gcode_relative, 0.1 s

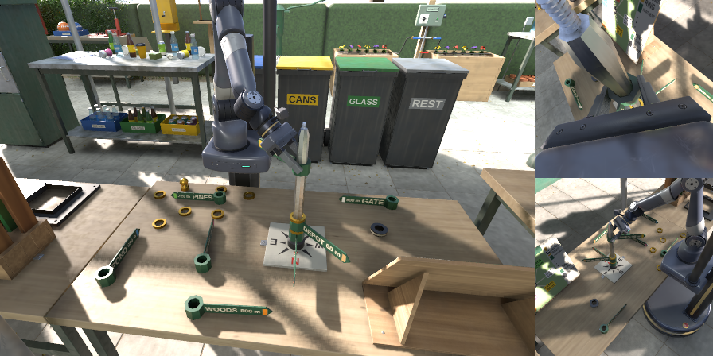R 447 310 323, 28 71 -64, 93 -37 -1, 48. Base. Camera 1164 308 729, -84 -11 -54, -13 99 0

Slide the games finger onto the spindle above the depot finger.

G91 G1 X-0.5 Y-0.4 Z-25.3 A0.0 B0.0 C0.0 S34.9
